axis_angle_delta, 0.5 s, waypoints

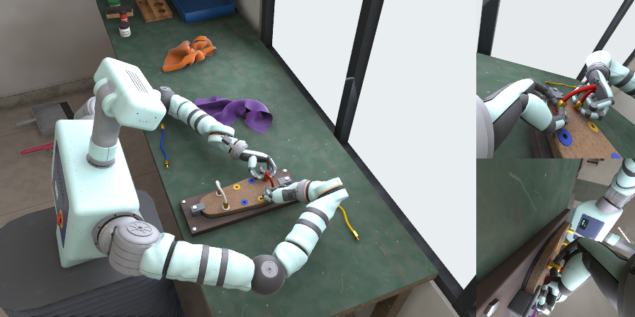R 549 -96 51, 1 85 -53, -100 1 1, 1, tips 13 30 90, 15 49 94, 5 38 53. L 551 -54 45, -12 -94 -31, -99 13 0, 2, tips 20 -28 92, 16 -48 94, 6 -38 52. Base. Camera 149 -820 1084, 25 62 -74, 93 -38 0

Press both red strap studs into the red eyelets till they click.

right position: 0.1 -1.0 0.6; rotation: 0.33 -0.94 -0.04 0.4; gripper: 1.1; thumb: 0.0 -0.8 0.0; index: -0.1 0.9 -0.2; middle: 0.0 -0.1 0.3
left position: 0.2 0.8 0.5; rotation: 0.55 0.65 0.52 0.1; gripper: 1.2; thumb: -0.3 0.8 -0.1; index: -0.2 -1.0 -0.1; middle: 0.0 0.1 0.4
base: 0.0 0.0 0.0
